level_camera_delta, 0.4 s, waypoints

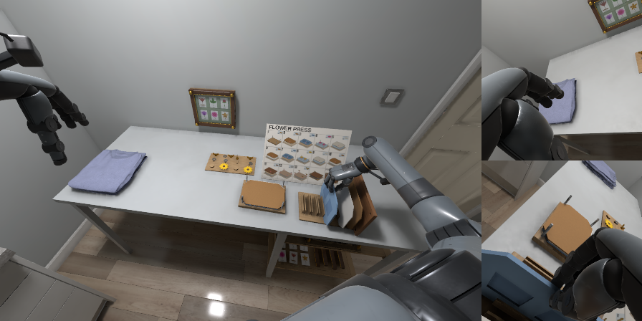R 393 614 475, 1 100 -1, -98 1 18, 0, tips 16 39 123, 24 55 124, 6 54 124, -13 40 62. L -317 197 272, 0 100 0, 37 0 -93, 96, tips 17 13 122, 29 -106 123, 6 -107 125, -18 -107 121. Base. Head -22 43. Camera 775, 0 69 73, 100 0 0

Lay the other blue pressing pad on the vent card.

R500486500500500500501t504528487i499487494m500486493r500501496 L500500500 B500500500
